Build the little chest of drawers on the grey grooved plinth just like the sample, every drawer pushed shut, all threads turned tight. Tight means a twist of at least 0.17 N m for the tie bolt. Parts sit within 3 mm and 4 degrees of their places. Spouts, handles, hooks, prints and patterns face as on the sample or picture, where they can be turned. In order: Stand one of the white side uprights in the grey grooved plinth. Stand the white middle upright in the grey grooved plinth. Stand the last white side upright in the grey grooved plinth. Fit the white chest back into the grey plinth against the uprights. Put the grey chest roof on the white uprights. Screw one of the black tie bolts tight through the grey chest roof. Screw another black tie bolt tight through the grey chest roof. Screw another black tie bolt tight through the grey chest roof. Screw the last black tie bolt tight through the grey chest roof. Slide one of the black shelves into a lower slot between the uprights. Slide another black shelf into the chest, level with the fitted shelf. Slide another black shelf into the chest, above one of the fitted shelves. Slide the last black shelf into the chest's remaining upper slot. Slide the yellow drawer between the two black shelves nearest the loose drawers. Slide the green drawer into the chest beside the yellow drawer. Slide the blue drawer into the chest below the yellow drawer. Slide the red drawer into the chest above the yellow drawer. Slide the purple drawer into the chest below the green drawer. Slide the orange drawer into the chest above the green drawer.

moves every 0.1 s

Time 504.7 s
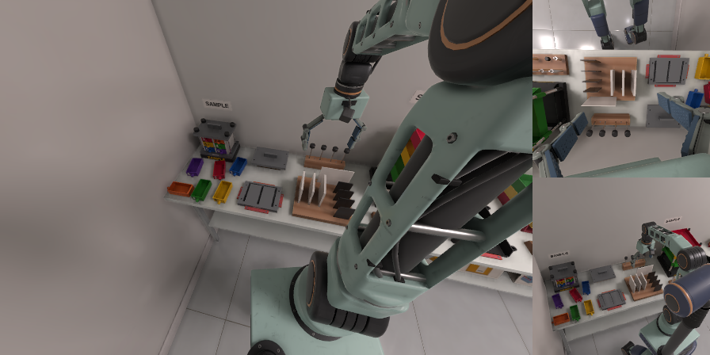C552 R548596359500600500400500494138e534498277

hold
B499499504
B497497514
B494495529
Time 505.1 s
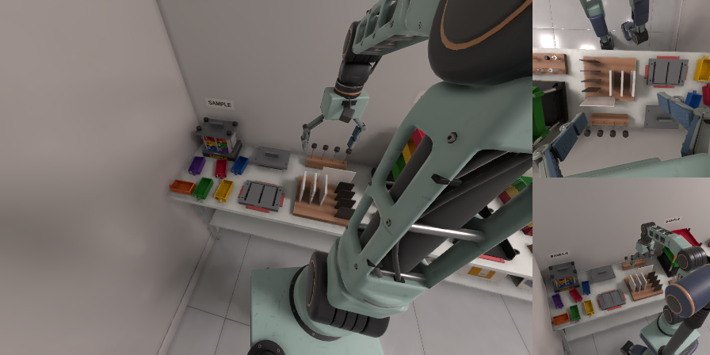C552 R548596359500600499400499494138e534498278

B491492543
B489490554
B488488564
B487486570
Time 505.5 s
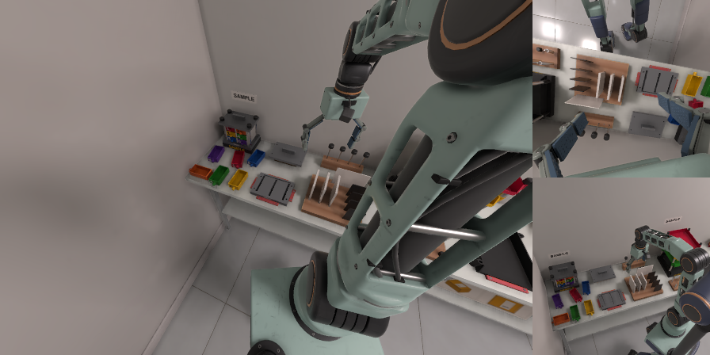C552 R548596359500600499400500494138e534498278

B485485574
B485485575
B486486572
B488488566
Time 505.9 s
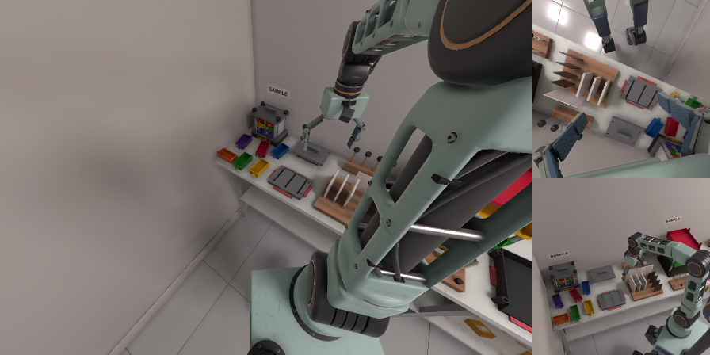C552 R548596359500600499400500494138e534498278

B489490556
B491491546
B493493534
B496496520
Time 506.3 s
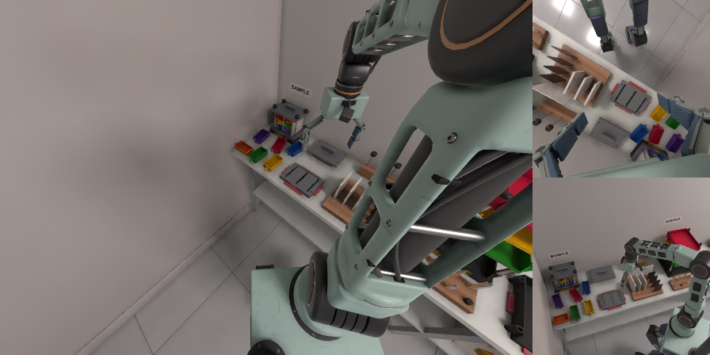C552 R548596359500600500400500494138e534498278

hold
hold
hold
hold
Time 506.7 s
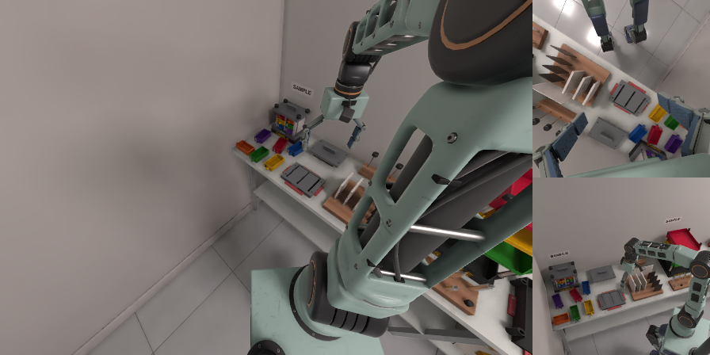C552 R548596359500600500400500494138e534498277

R504504500500503500460
R510508500500508500460
R520516500500515500460
R528523500500521500460
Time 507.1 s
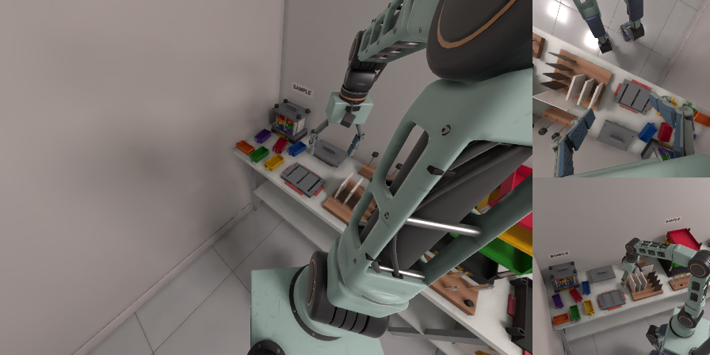C552 R554601359500600499401500510107e535499279

R534529500500526500460
R538531500501529500460
R539532500501530499460
R536530500500528499460
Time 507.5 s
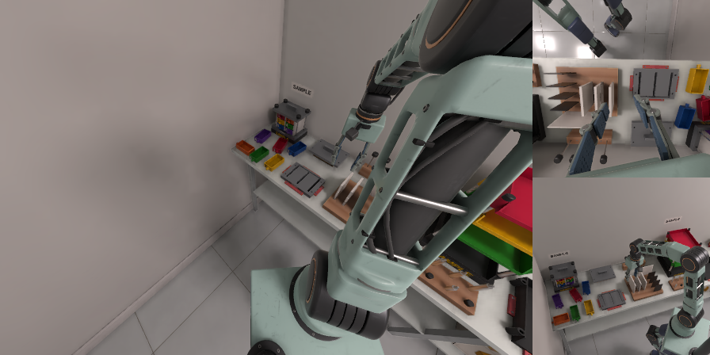C552 R570615359500600500414500551048e540501287

R529525500500523499468
R523520500501517499500
R514516500501511500500
R507513500500505500500
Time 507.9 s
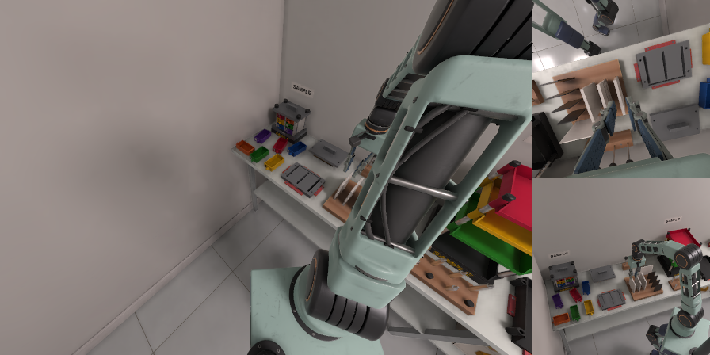C552 R578623359499600500428500569024e544504294

R501507500
hold
R500500500
hold
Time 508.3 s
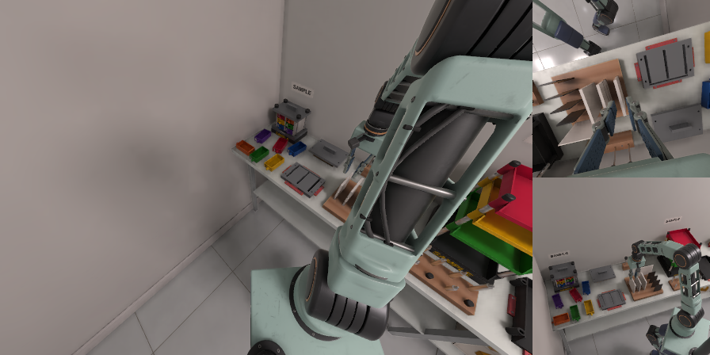C552 R578624359500600500428500569024e544505295

hold
hold
R499508499500501500500
R499518497
R500525498
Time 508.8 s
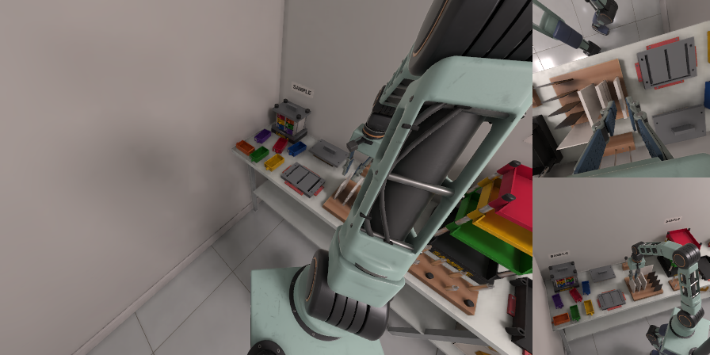C552 R578628359500600500428500570024e545505297

R500527499
R500524499
R500517500
R500509500
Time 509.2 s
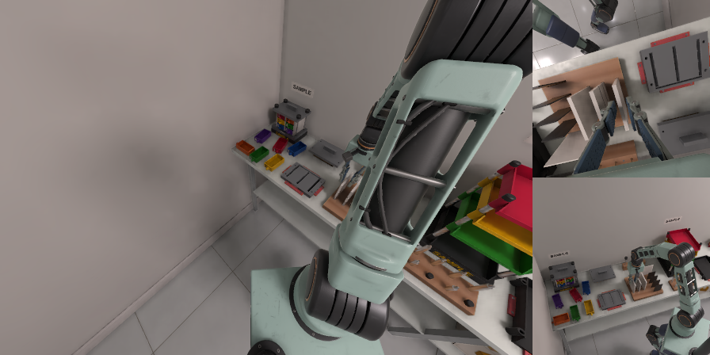C552 R578638358500600500428500570024e547508302

hold
hold
hold
R500500500500500500476
hold
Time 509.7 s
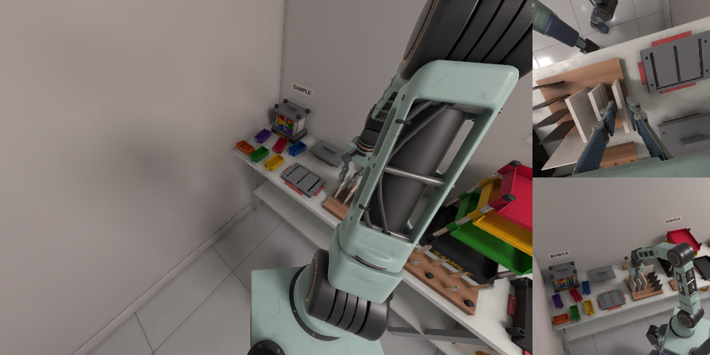C552 R578639358500600500428500570023e547508302

hold
hold
hold
hold
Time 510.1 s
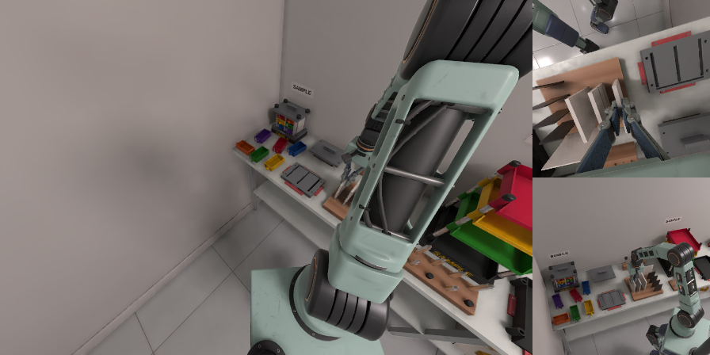C552 R578639358500600500428500570007e547508302

hold
hold
R500495500
R500487500
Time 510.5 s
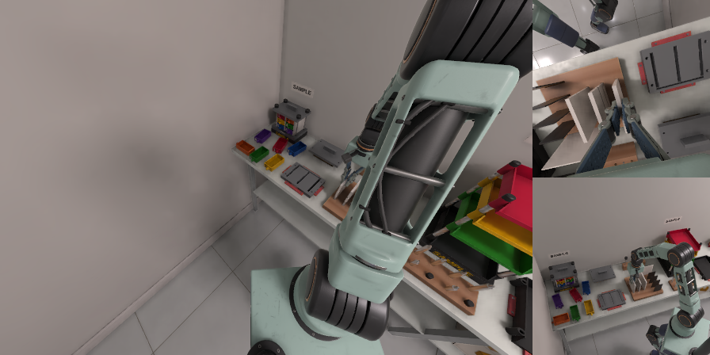C552 R578638358500600500428500570006e547508302

R497476502
R492467505
R481471512501500499500
R467486521
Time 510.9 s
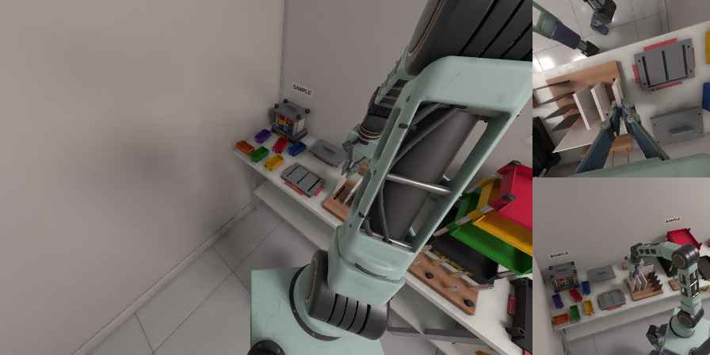C552 R574627361500600501428500570006e543505297

R457497528501500499500
R455501530501500498500
R456500529502500499500
R455500529503500499500
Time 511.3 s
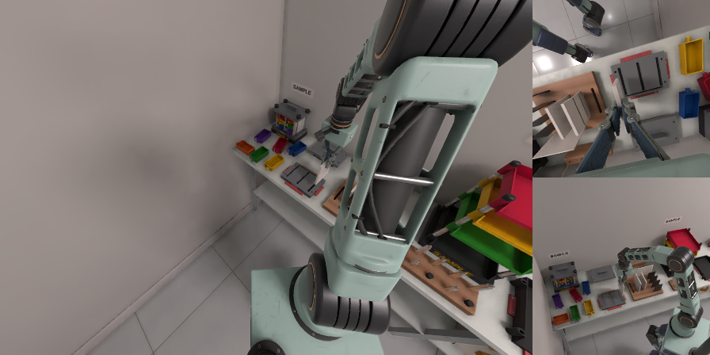C552 R556626373503600502428501570006e537506301

R455500529503500499500
R455500529502500499500
R457501528502500499500
R462504525502500499500
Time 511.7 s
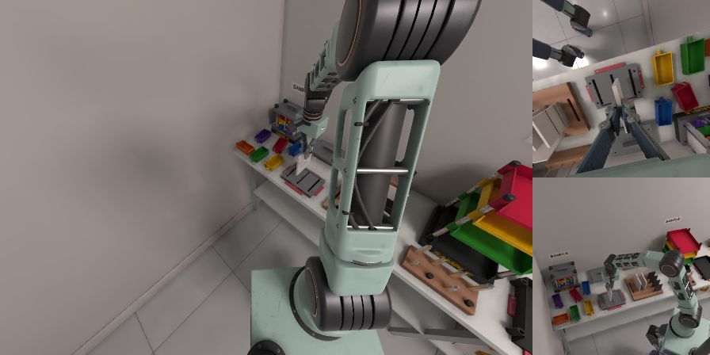C552 R537626385505600504428501570006e529510308

R471508518
R486511509501500500500
R496510503
hold
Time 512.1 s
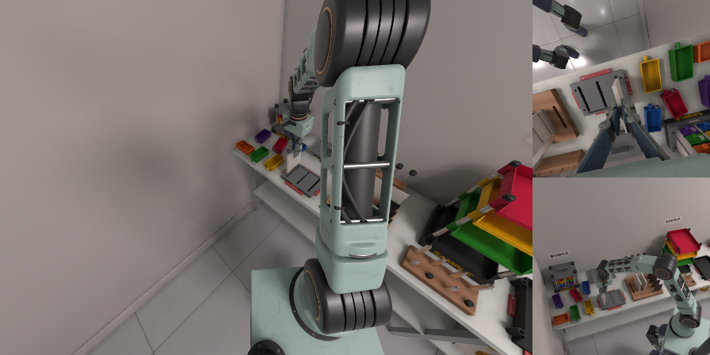C552 R529631390506600506428500570006e526513312

hold
hold
hold
hold
R501505499
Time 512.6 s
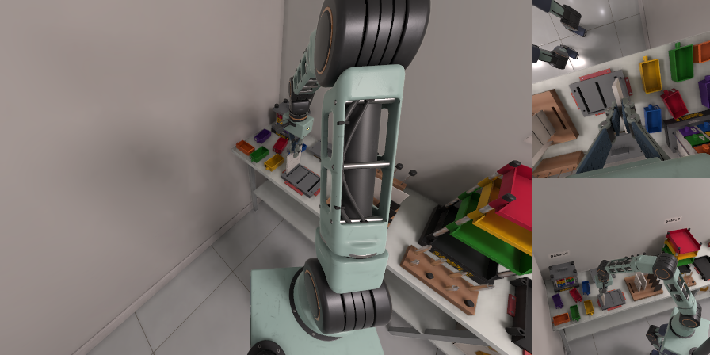C552 R529631390506600506428500570006e526513312

R501509497501499500500
R500509498
R500505499
R501503499
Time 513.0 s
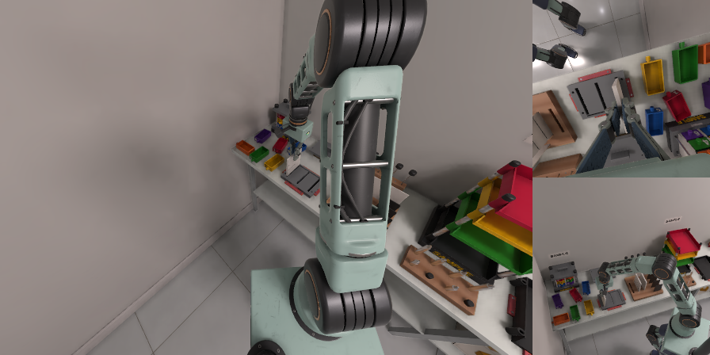C552 R529635389505600506428499569006e526514313

R501501498
R501501496
R501501496
R500502498499500500500
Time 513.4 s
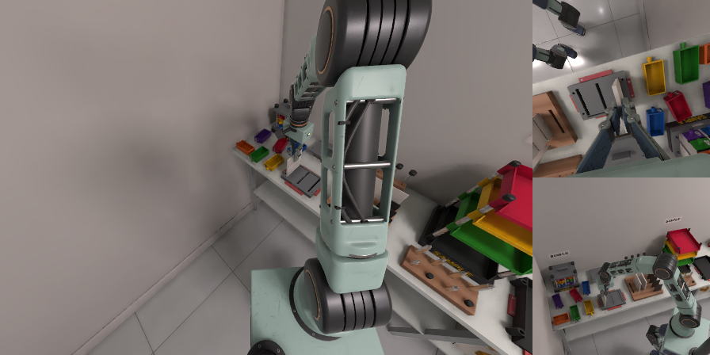C552 R529635388505600507428499569006e526513312

R500504500497500501500
R503506504495500503500
R505508506494500505500
R504506504496500504500
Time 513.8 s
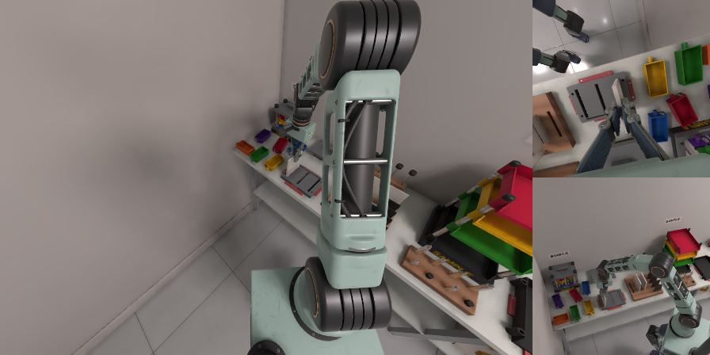C552 R530638390499600500428500569006e529517317

hold
hold
R499501500500500500517
hold
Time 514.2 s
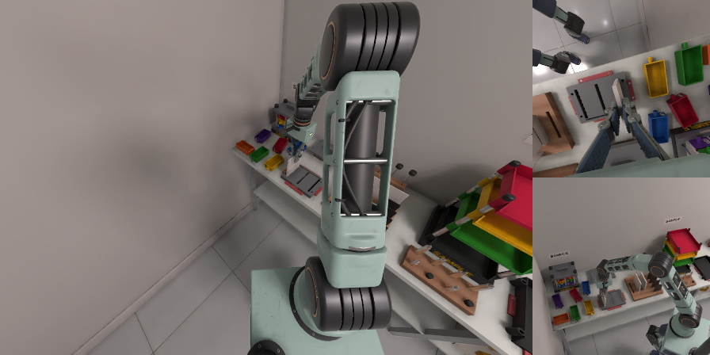C552 R530638390499600500428499569012e529517318

hold
hold
hold
hold
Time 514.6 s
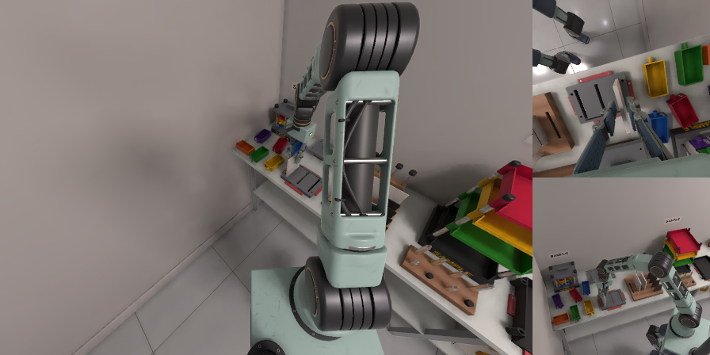C552 R530638390499600500428499569023e529517318

R500491500
R501481499
R503468497
R508463494
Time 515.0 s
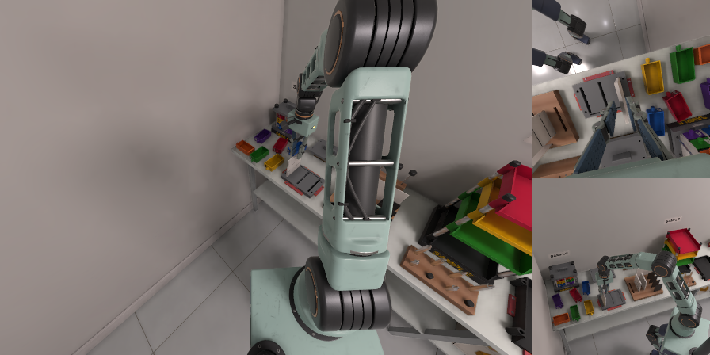C552 R531628390499600501428499569023e530514314

R522472485
R536489475
R542498470499500500500
R542499470
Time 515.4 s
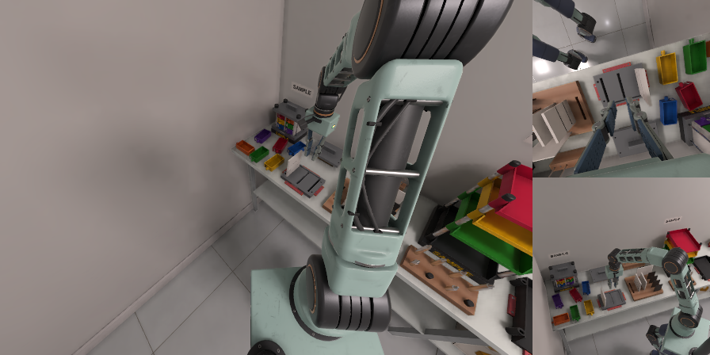C552 R546623379499600501428499569023e534508305

R542499471
R543499470
R542499470
R542499470499501499500
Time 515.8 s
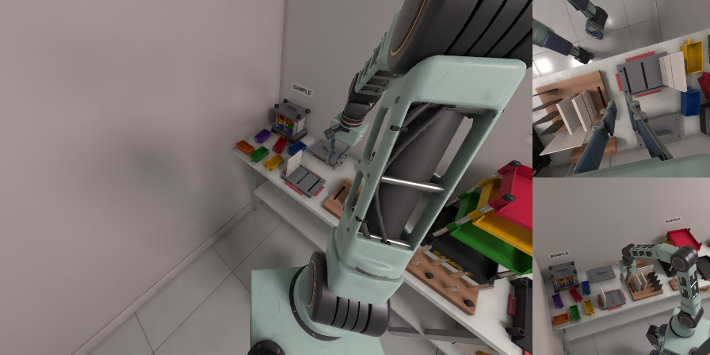C552 R564622366499600501428499569023e539505297

R542499470
R542499470
R539499472
R534501476
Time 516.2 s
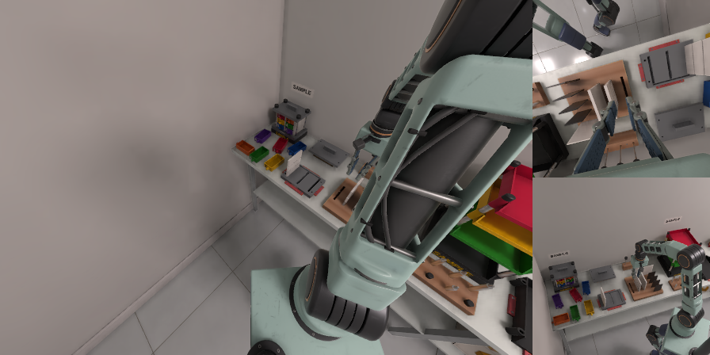C552 R581622354499600500428499570023e543503292

R522505485
R511508493
R503506498
hold
